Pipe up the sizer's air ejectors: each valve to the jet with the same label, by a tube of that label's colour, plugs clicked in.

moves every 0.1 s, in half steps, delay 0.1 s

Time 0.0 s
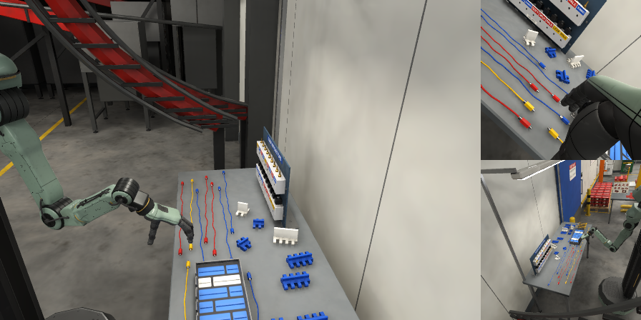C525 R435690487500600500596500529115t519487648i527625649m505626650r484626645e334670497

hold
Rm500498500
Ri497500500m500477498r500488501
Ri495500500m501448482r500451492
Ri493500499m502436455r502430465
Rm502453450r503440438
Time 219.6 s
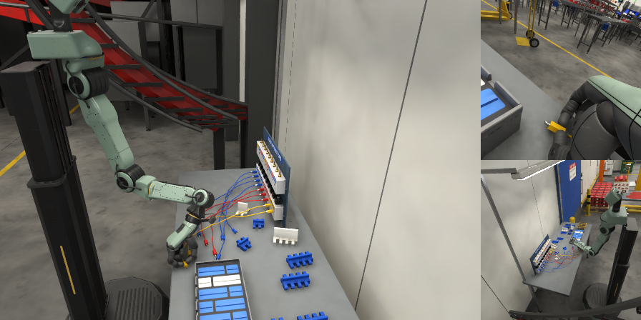C525 R447721483514596474412500453000t522540628i525566630m508552585r486548575e384661548

Rm500500496r500500497
Rm500500496r500501497
Rm500500496r500501497
R500486500
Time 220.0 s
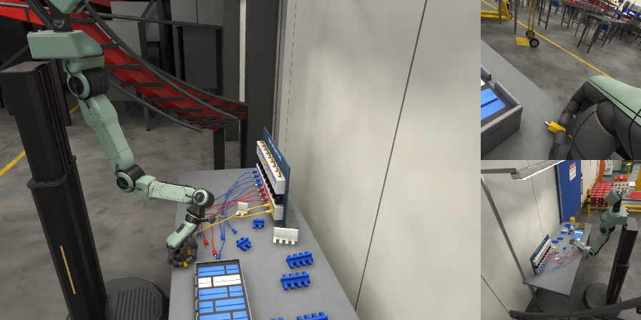C525 R447721483514596474412500453000t522541628i525566631m508552580r486549572e384661548

R500464500m500501497r500501497
R512440504498498494500
R528420510496494484500
R542404519494492474500m500501499r500502499
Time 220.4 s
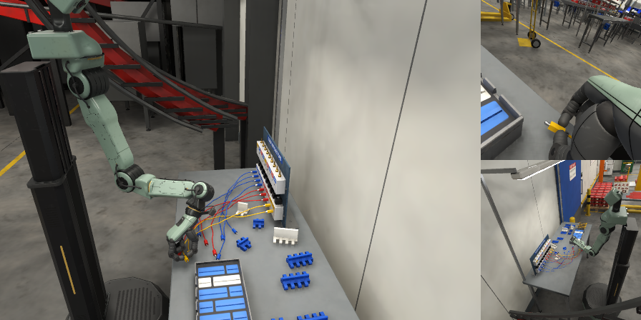C525 R449711484518595473413502451000t522541628i525566631m508553577r486550569e384662548

R550392527490490466500
R548386535491488464500
R539382539491486462500
R531380540493486462500
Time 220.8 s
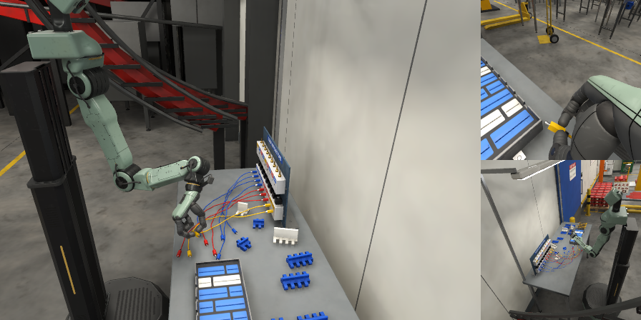C525 R461683491546583470421523442000t522541628i525566631m508554576r486552568e381663552

R521378542493486462500
R511378546493486462500
R503378550493486460500
R499382554495484462500
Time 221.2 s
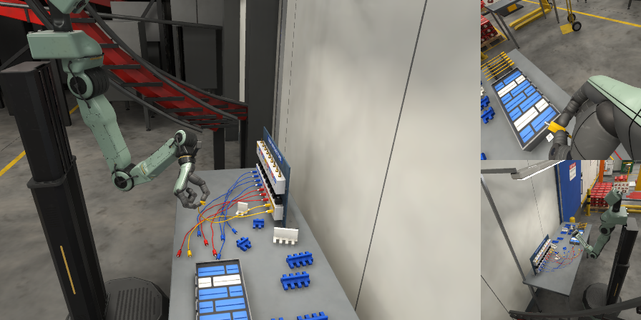C525 R465655501571565472437540433000t522541628i525566631m508554576r486552568e378664555

R503386560496482464500
R513394570496478466500
R525402578496476470500
R537412587498474474500
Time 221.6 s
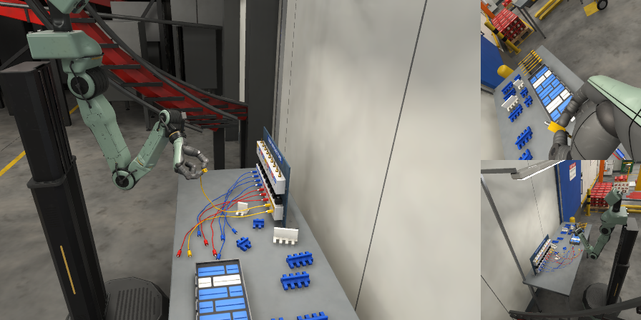C525 R468631517588544482459550424000t522541628i525566631m508554576r486552568e380663557

R549426595500472478500
R553432601500470482500
R551434605500470484500
R544438609502470486500
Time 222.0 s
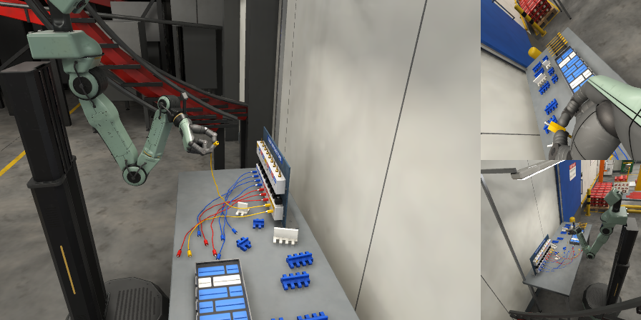C525 R479615539595532502483554418000t522541628i525566631m508554576r486552568e390660563

R538440611502470486500
R534448616502468488500
R530462622500468494500
R528482626498468500500
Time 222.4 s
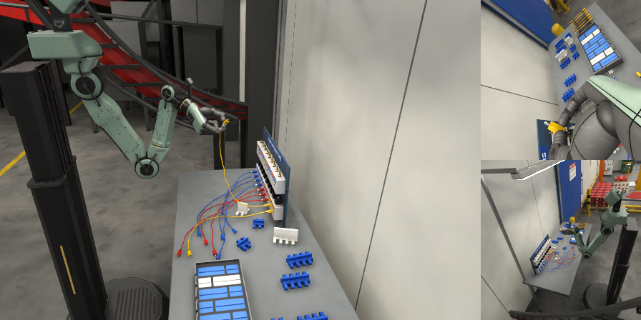C525 R487603565594525523506555417000t522541628i525566631m508554576r486552568e399656572

R528504628498470506500
R524526626496472512500
R518544622494472516500
R514556618492472520500
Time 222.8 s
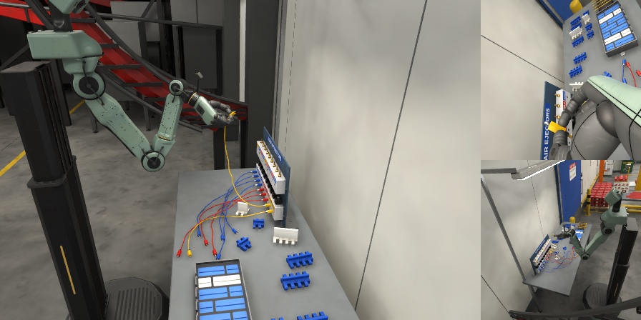C525 R492607590587531539517554418000t522541628i525566631m508554576r486552568e401653579

R510560614490474520500
R512566610488476522500
R517574606486478526500
R523580598484482528500
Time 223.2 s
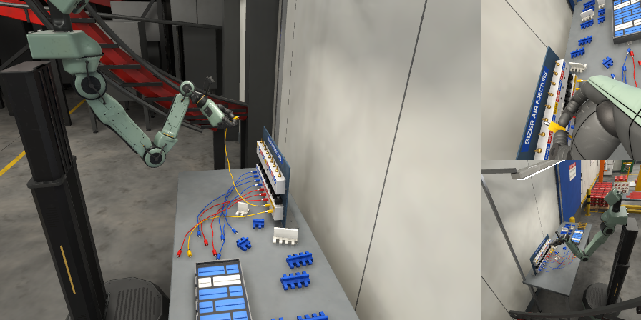C525 R494621616572548550524550417000t522541628i525566631m508554576r486552568e400652586

R529586588482486530500
R531590574482488530500
R529588560482490530500
R527584548480494530500
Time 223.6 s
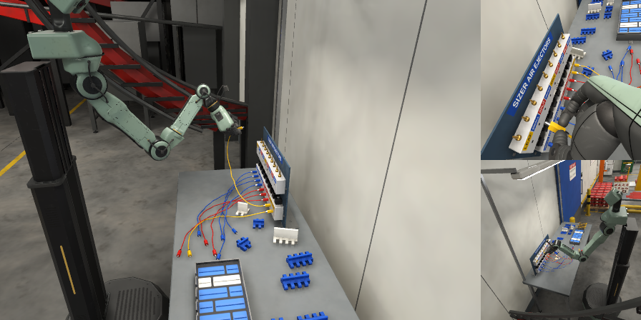C525 R499641634555568549522544413000t522541628i525566631m508554576r486552568e403647594

R523578536480496530500
R518576530480496530500
R518574526482496526500
R524566520486496522500
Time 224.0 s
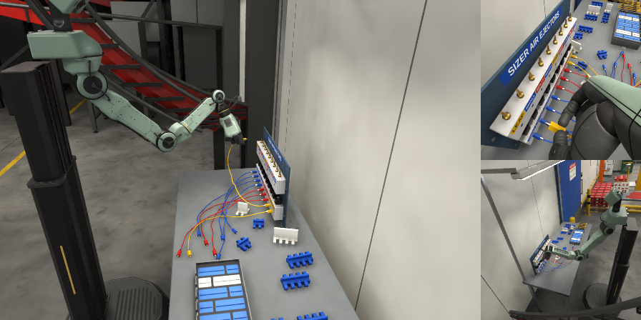C525 R503659642536585538517534408000t522541628i525566631m508554576r486552568e410639601

R528558516488496518500t503511495
R532546510492498512500
R536532505
R528516500
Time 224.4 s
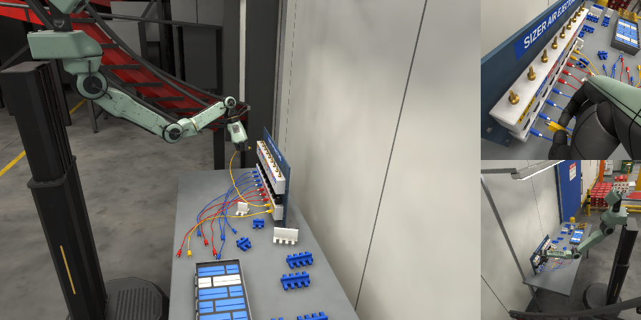C525 R509671645525591532515529405000t523541628i525566631m508554576r486552568e417630606

R512504498
hold
hold
R500500500
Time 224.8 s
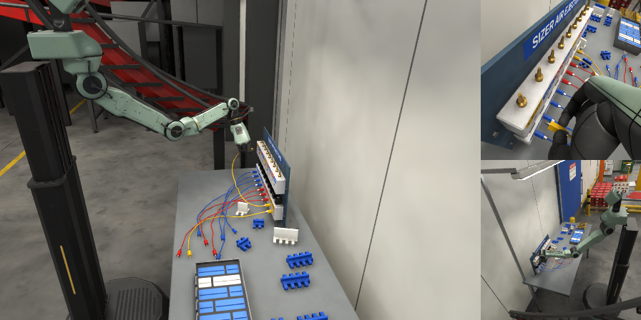C525 R512672645525591532515529405000t523541628i525566631m508554576r486552568e420627606

hold
hold
hold
hold
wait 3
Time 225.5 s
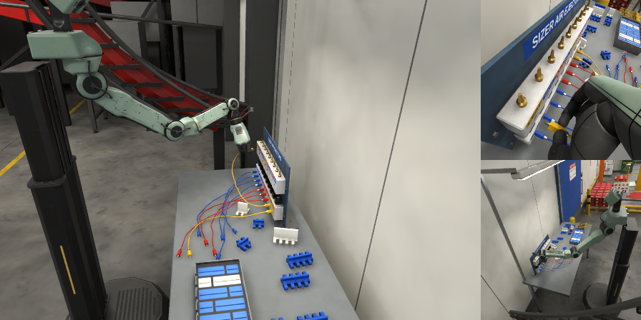C525 R512672645525591532515529405000t523541628i525566631m508554576r486552568e420627606

hold
R508498500490496502500
R516498502480494504500
R520498504484496504500
R518500504492498502500
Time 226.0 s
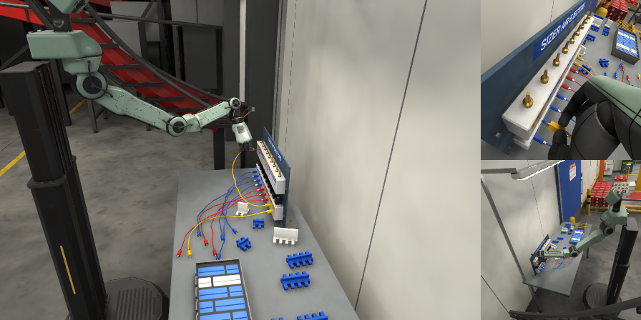C525 R515672645522594524517520404000t523541628i525566631m508554576r486552568e423620610

R514498502496498500500
R510498500
R508498500
hold
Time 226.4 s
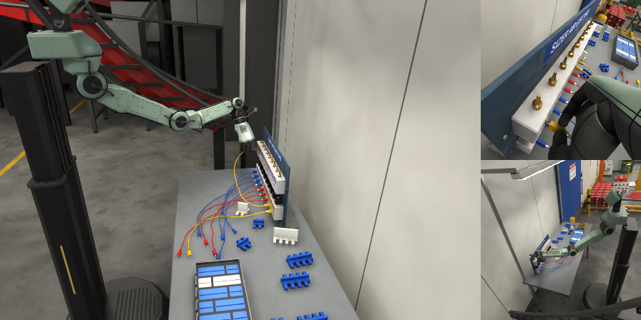C525 R517672645522595522518518403000t523541628i525567631m508554576r486552568e425617611

R504498502
hold
hold
hold
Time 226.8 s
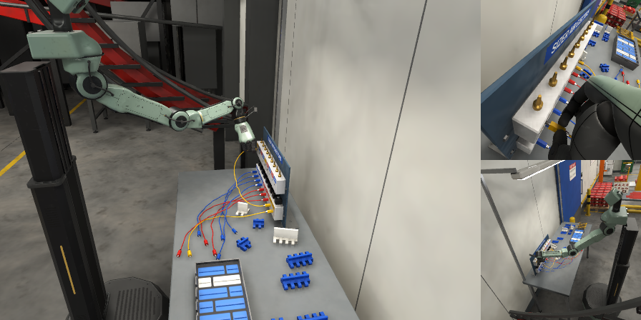C525 R517672645522595522518518403000t523541628i525567631m508554576r486552568e425617611

R504498504500504502500t502513494i503487493
R506498504500508504500t503520488i504481487r500499500
R510498506t503523486i504477483
R516494508t504524486i502474481
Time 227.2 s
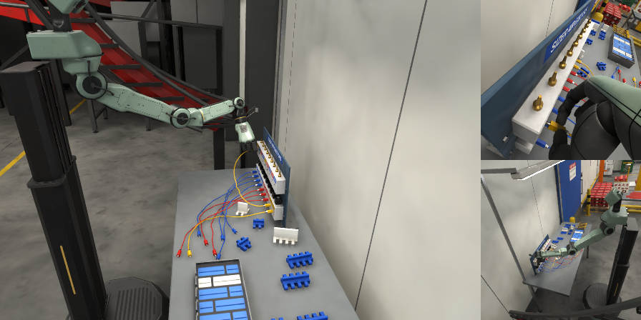C525 R517673645521595521514518403000t522542628i527567632m508554576r486552568e427614612

R518496506
R522498508502500500500r500501500
R524500508i506475482
R528500508
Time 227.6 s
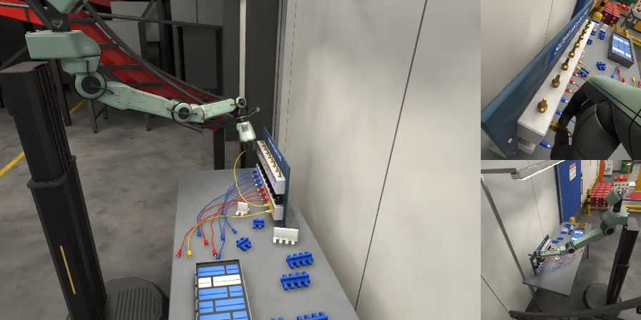C525 R518672646520596521513519403000t520543628i524567632m508554576r486552568e430607614

hold
hold
hold
hold
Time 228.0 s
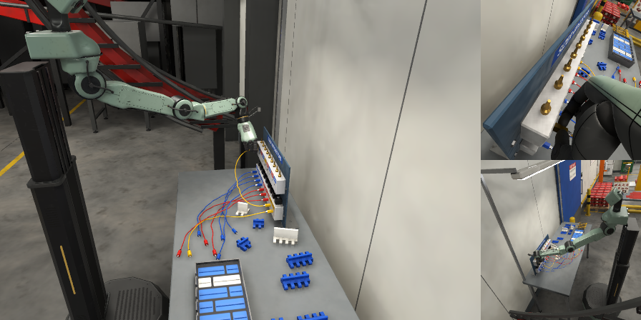C525 R519672646521596521513519403000t520543628i524567632m508554576r486552568e431605614

R512500504t503513494i503486492
R506500502t501500500i500499500
R502500502t500499500i499500500
R498500500i499501500
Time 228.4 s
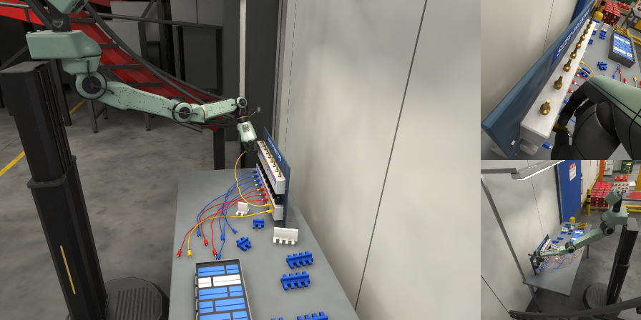C525 R520672646521595522513519403000t520542628i525568632m508554576r486552568e430608613

R484498500t500499500i500501500
R472492498t500498500
R464474490500502500500t500495500i499505499m500500501r500500501
R464460480500504498500t501492500i499510498m500499506r500498505
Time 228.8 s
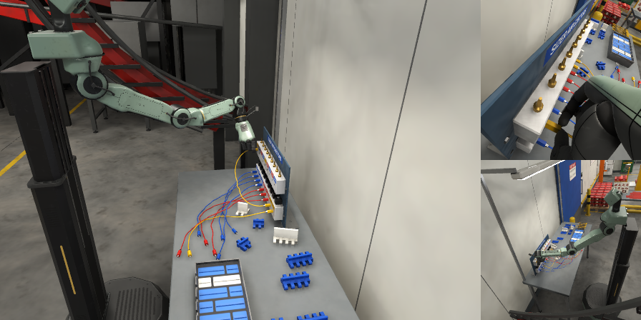C525 R516671645521595522513519403002t520541628i524570632m508554576r486552568e427614612

R489470444498512498500t502491502i499510499m500498509r500497508
R519492404498522496500t502495501m500498509r500497508
R536504378500528496500t501499500i500501500m500500507r500499506
R536508370500530496500r500499504
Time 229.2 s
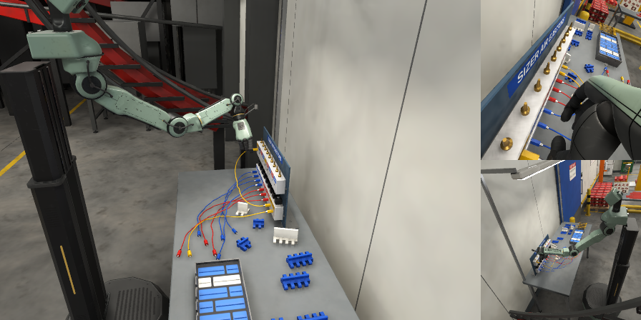C525 R515666630526595518502518402015t522532629i523580631m508552586r486549576e424623606

R530506370500530494500m500501503
R520506372498530492500
R514506372498532492500
R510506370498532494500
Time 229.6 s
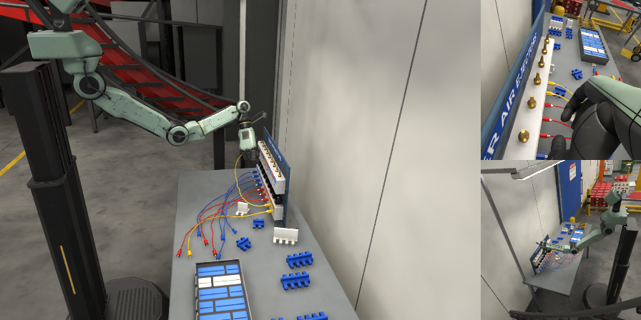C525 R521667601534593512481519404014t522533629i523579631m508553590r486548579e427628593

R504506368496530494500
R498506368496530494500
R490508372496532494500
R484510374496532494500
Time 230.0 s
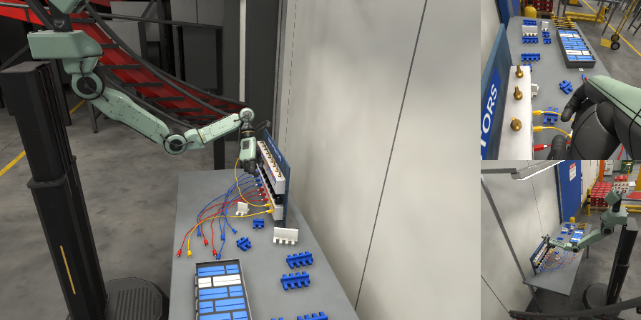C525 R521669568541591500457519412014t522533629i523579631m508553590r486548579e427634578

R478514376496532496500
R472520378498534498500
R466528384498534498500
R460534387498534500500
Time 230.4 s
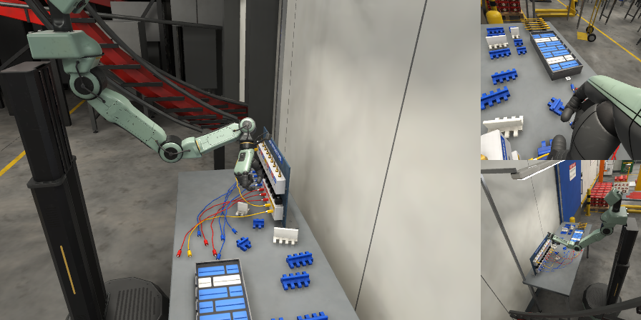C525 R515673541541590489437520425014t522533629i523579631m508553590r486548579e425638566

R453544395498534504500
R447554403498536506500
R443564415498536508500
R441572427500534512500
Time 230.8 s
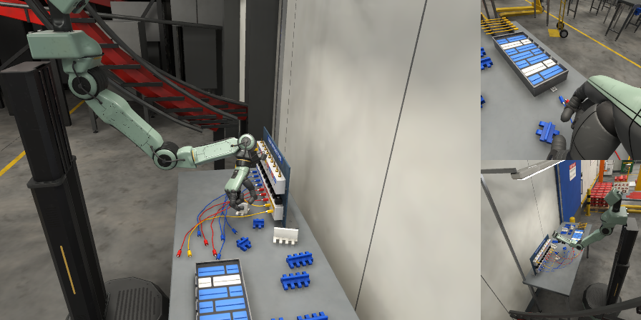C525 R505683521535591479421517442014t522533629i523579631m508553590r486548579e423640558

R435580441502534514500
R431582451502532516500
R427578459500530516500
R428570465500530516500
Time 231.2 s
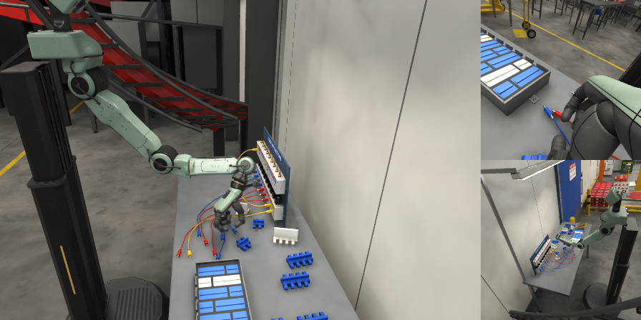C525 R489701508519594473407508464014t522533629i523579631m508553590r486548579e421641551

R440552475500524512500
R460532483500516508500
R478518494502508506500
hold
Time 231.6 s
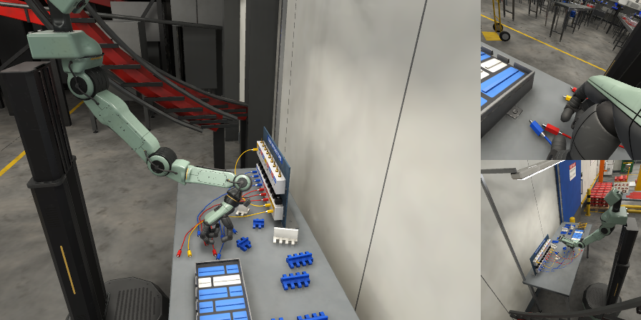C525 R477711503506596471402500479014t522533629i523579631m508553590r486548579e420641547

R500500500500500500500
hold
R500500498i500501500
R502510484500498500500
R506522468500496500500
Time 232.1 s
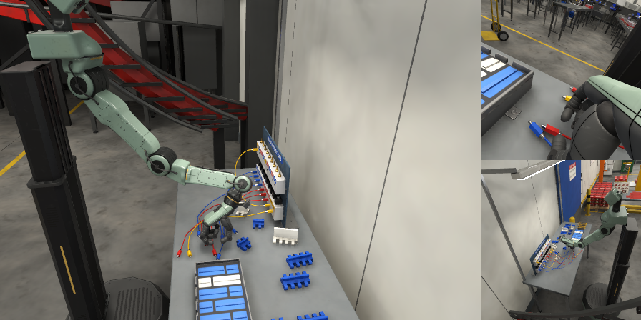C525 R477712503506596471402500479014t522533628i523580631m508553590r486548579e420641546

R509528462500494500500
R508530468500494500500
R504528480
R502522492
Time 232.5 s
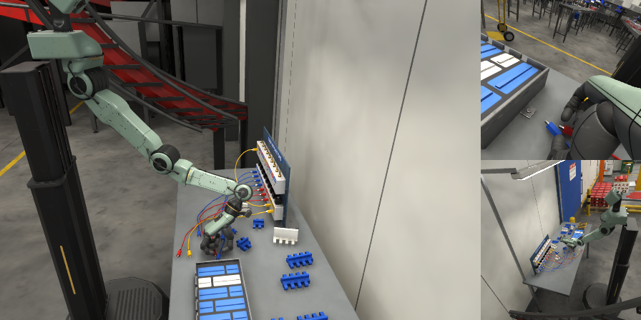C525 R479719495507596471403500475014t522533628i523580631m508553590r486548579e426636542

R500512500
hold
R500500500
hold
hold
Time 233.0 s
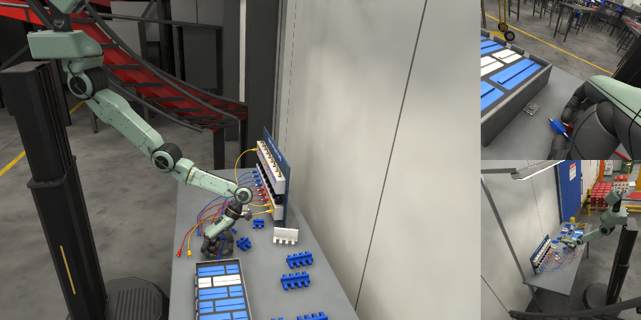C525 R479721495507596471403500475014t522533628i523580631m508553590r486548579e427635542

R504500494500500498500
R508500486502500494500
R514500490502500492500
R516500500502500492500
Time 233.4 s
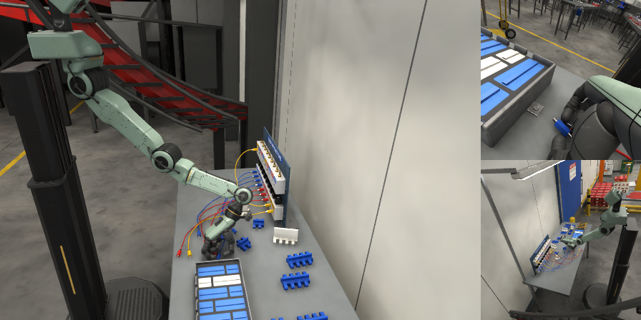C525 R480721493510596472403503476014t522533628i523580631m508553590r486548579e427635541

R518500504502500492500
R518500506502500492500
R512500510
R502500512
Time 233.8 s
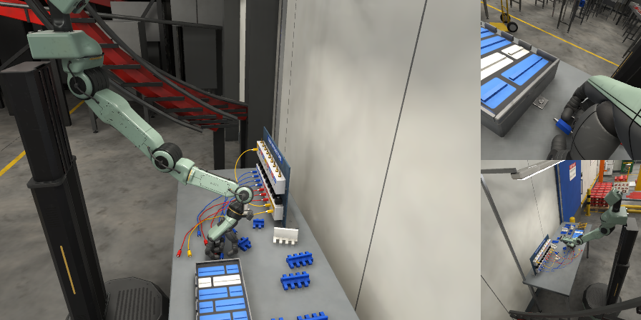C525 R484721494515595474403509476014t522533628i523580631m508553590r486548579e427634541

R498500510
hold
hold
hold
